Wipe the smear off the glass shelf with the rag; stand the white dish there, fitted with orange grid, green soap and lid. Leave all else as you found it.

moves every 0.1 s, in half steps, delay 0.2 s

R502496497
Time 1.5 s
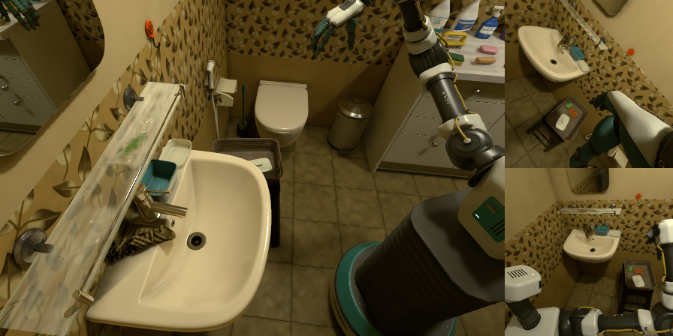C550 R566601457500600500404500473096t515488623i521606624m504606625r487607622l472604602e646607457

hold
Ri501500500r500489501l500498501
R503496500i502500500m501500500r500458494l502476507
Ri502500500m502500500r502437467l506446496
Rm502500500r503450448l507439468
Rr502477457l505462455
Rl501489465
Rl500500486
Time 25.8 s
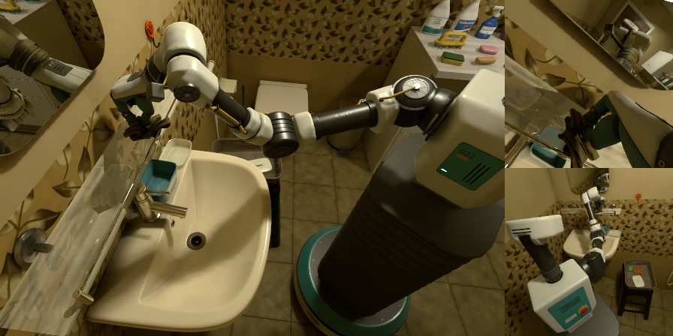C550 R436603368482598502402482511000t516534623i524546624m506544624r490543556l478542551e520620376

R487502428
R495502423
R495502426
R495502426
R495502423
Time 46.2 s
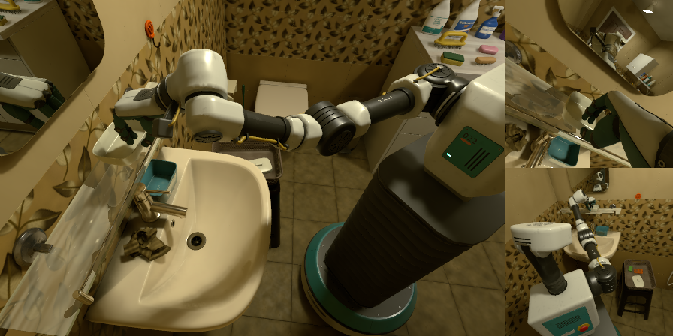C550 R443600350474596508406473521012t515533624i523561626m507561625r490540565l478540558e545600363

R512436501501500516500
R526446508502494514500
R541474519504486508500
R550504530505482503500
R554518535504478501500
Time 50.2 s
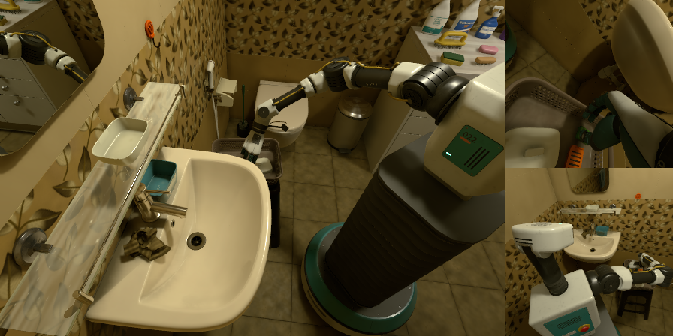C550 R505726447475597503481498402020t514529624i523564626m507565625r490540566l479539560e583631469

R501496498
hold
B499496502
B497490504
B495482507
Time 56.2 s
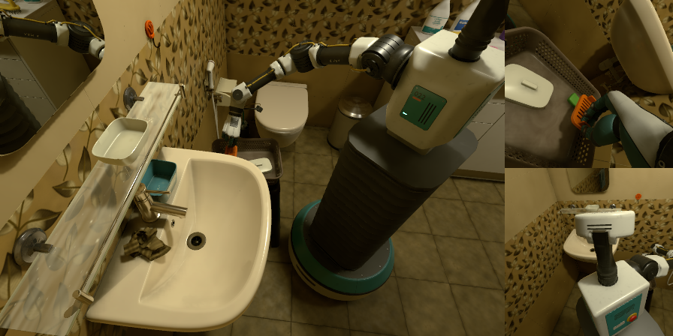C550 R480722470476597500498499400000t515538624i523553625m506553624r490542556l478542551e555631501

R470400442500486493500
R471402443503486492500i499496499m499495498
R475402441503486492500
R478402441503486495500
R481400440504488498500
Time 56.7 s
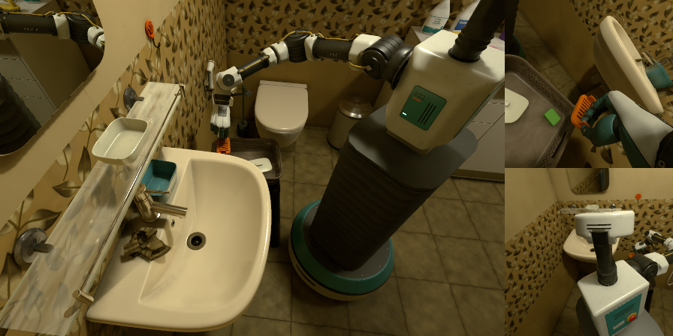C550 R472696455483599499511501401000t515538624i523553625m506553625r490543556l478542551e547620500

R488400443504490501500
R497398444507490505500
R506398443507492507500
R514398441508496510500
R520402440508498513500
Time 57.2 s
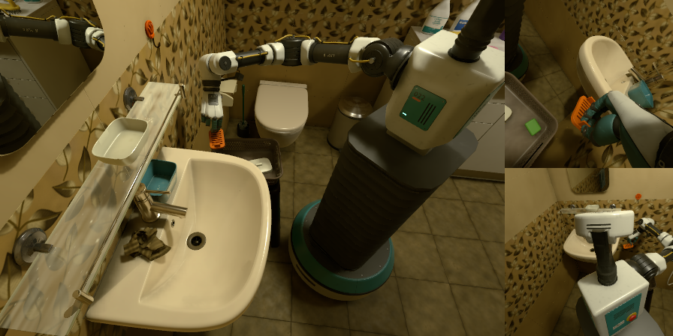C550 R468670440483599502521506402000t515538624i523553625m506553625r490543556l478542551e542623494

R516408431502502514500
R510416422497504515500
R506426414491506513500i499495498m500495497
R502430409486508512500t501508498
R499436404484510513500
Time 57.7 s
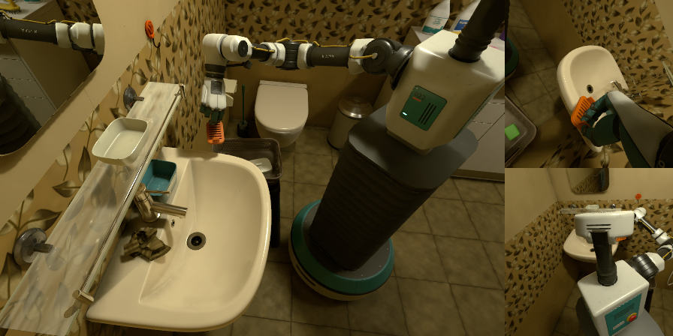C550 R471646422471596504519510402000t515538624i523553625m506553625r490543556l478542551e538624488

R497440403484510513500
R497444403482510512500t501510497
R497444403480510511500t501509497
R497440403483510510500
R497436406487508508500
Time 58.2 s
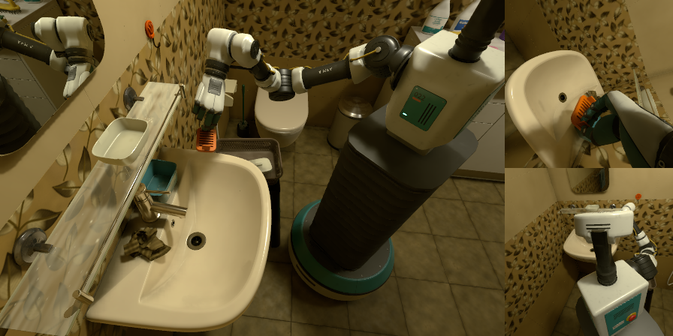C550 R470631396461592493510497401000t515538624i524552625m507553624r490543556l478542551e530638461

R501430408490508508500
R503424412491508506500
R507420417494508505500
R508418418498508503500i499496498
R509414421500508503500
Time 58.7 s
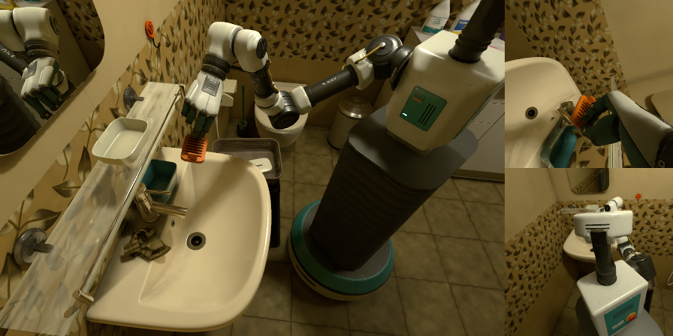C550 R469613371455588486503486401000t515538624i524552625m507553624r490543556l478542551e528637425

R509412424502506501500t501511496i499495498m499494497
R509416431502506501500t501512496i499494498
R510418436503506500500t501511496
R509430448504504501500t501512496
R509442460504502501500m499493496
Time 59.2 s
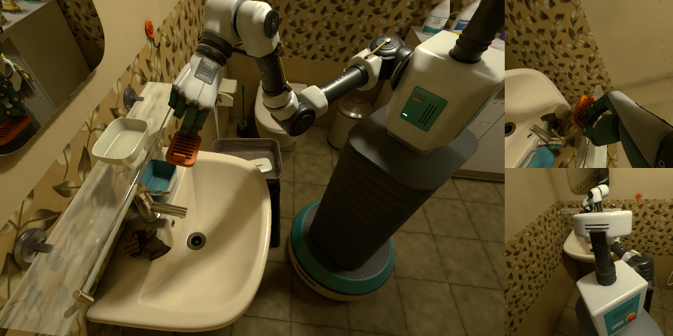C550 R470591351454588490497487401000t515538624i524553625m506553624r490543556l478542551e531617396

R506466477t501510497i498495498m500494497
Rt500508497i499496498m500495497
hold
hold
B501501499
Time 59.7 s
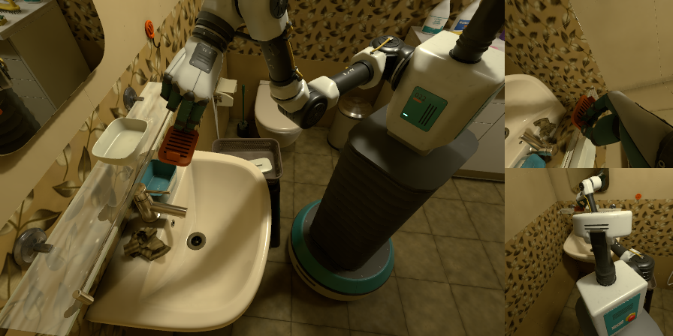C550 R471582344454589493495489401000t515538624i524553625m506553624r490543556l478542551e534603388

B505505493
B512514482
B522524469
B531532457
B538539448
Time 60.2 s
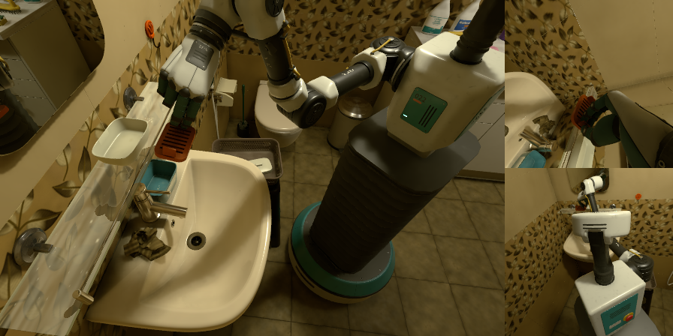C550 R468582346454589494492489401000t515538624i524552625m506553624r490543556l478542551e534603387

B542543442
B543544440
B544544439
B541542443
B536537450
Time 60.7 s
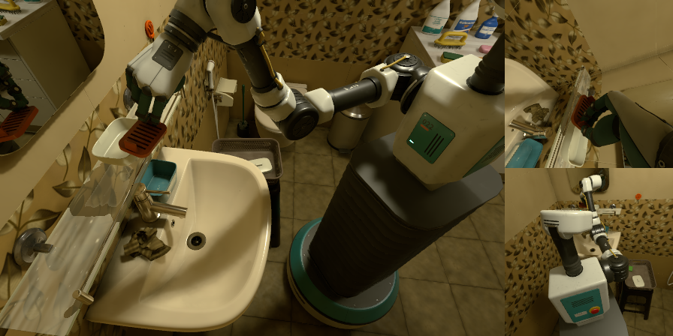C550 R454582349454589504472489405000t515538624i524552625m506553624r490543556l478542551e527603378

B529530459
B522522469
B512513482
hold
hold
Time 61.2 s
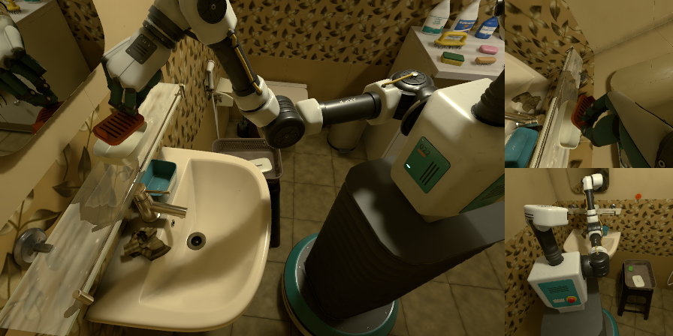C550 R444582355455589511457489410000t515538624i524552625m506553624r490543556l478542551e520604372

hold
hold
hold
hold
hold
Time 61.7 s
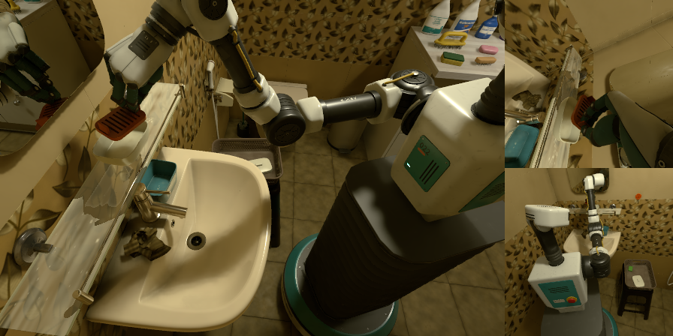C550 R444582357455589511456489411000t515538624i524552625m506553624r490543556l478542551e520604372

hold
hold
hold
hold
R502498497
